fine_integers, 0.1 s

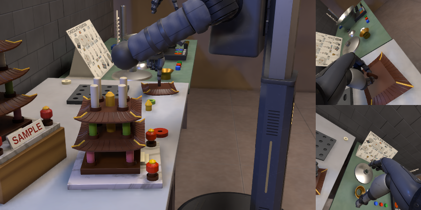R 438 -319 316, 0 0 -100, 100 5 0, 96, tips 15 -12 123, 21 106 124, 4 106 125, -13 107 122, -28 104 102. L 396 -135 61, 0 0 -100, -39 92 0, 2, tips 15 -34 124, 16 -58 125, 6 -44 72, -10 -40 64, -21 -39 58. Base. Camera -232 1452 540, 35 -87 -34, -93 -37 0
43780,-31936,31606,-21638,-22773,-31,9600,1496,-1204,12306,2111,10564,12424,395,10632,12533,-1254,10668,12163,-2815,10435,10223,39599,-13487,6131,-6187,30775,24,157,1526,-3431,12446,1612,-5770,12544,629,-4406,7218,-999,-4045,6425,-2147,-3936,5789,0,0,0

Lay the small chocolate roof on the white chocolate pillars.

43766,-31913,31626,-21640,-22773,-33,9600,1492,-1200,12307,2113,10562,12425,393,10631,12533,-1256,10666,12164,-2816,10434,10224,39610,-13502,6217,-6187,30776,19,58,1726,-5231,11846,1912,-4070,11944,629,-4406,6918,-999,-4045,6125,-2047,-4036,5489,-24,7,0
